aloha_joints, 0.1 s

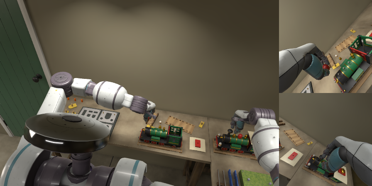R joints 70 101 -41 100 97 -54 2, 600 -682 256, 0 0 -100, 100 1 0, 13, tips 22 41 153, 34 75 155, 9 74 154. L joints 124 16 -95 114 55 -85 82, 636 -165 192, 8 10 -99, -95 30 -4, 14, tips 21 -40 153, 34 -74 155, 9 -74 154. Torso joints 444. Base. Camera -212 -284 1115, 75 15 -64, 21 -98 1
[2.167, 0.278, -1.667, 1.991, 0.960, -1.475, 1.439, 0.12, 0.021, -0.040, 0.153, 0.034, -0.074, 0.155, 0.009, -0.074, 0.154, 1.221, 1.766, -0.720, 1.741, 1.693, -0.947, 0.037, 0.11, 0.022, 0.041, 0.153, 0.034, 0.075, 0.155, 0.009, 0.074, 0.154, 0.444, 0.000, 0.000, 0.000]

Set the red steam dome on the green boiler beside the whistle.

[2.160, 0.131, -1.665, 1.927, 0.968, -1.577, 1.563, 0.00, 0.023, -0.057, 0.148, 0.032, -0.064, 0.152, 0.009, -0.067, 0.151, 1.221, 1.768, -0.722, 1.743, 1.694, -0.944, 0.037, 0.11, 0.021, 0.041, 0.153, 0.034, 0.074, 0.155, 0.009, 0.074, 0.154, 0.444, 0.000, 0.000, 0.000]
